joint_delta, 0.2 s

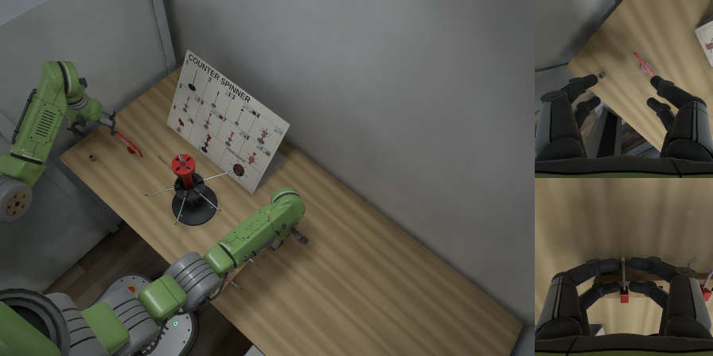R joints 14 18 25 41 147 100 -37, 557 -327 844, -1 -4 -100, -99 13 0, 11, tips 18 -14 131, 18 14 131, -18 14 130, -18 -14 130. L joints 15 -15 58 67 128 134 -115, 485 313 986, 7 6 -100, 64 -77 0, 73, tips 18 45 147, 18 -44 146, -18 -44 146, -18 45 146. Torso joints 840. Base. Camera 224 -389 1938, 40 17 -90, 54 -84 8

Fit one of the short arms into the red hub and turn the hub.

R500499500500500500500489t501506500i500495500m500495500r500505500 L500500500500500500500501t500500500i500500500m500500500r500500500 B500500500
